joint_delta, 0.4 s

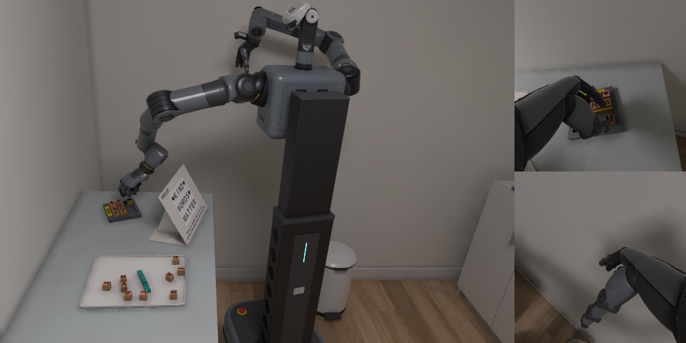R joints 103 38 -63 93 -107 95 -106, 498 86 551, 0 0 -100, 100 0 0, 96, tips 17 -13 122, 29 106 123, 6 107 125, -18 107 121. L joints -23 82 -21 92 -146 57 -33, 281 617 64, 29 7 -95, 40 -92 6, 15, tips 17 -24 123, 25 -68 125, 6 -43 70, -13 -42 61. Torso joints 846. Base. Camera -1386 691 959, 85 -32 -42, -32 -94 8

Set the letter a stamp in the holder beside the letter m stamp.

R500499500500500500500500 L330614544544644439600498t501498500i500501500m500499505r500501505 B500500500
